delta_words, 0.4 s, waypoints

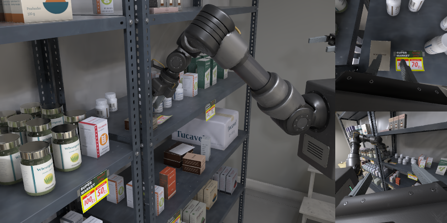R 599 175 1312, -98 7 -17, -18 -16 97, 110. L -66 368 1148, -49 85 21, 57 13 81, 51. Camera 838, 0 32 95, 100 1 0

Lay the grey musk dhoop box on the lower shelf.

L left 38 down 1 near 25 tipaway 2 ccw 17 tipright 5 open 53
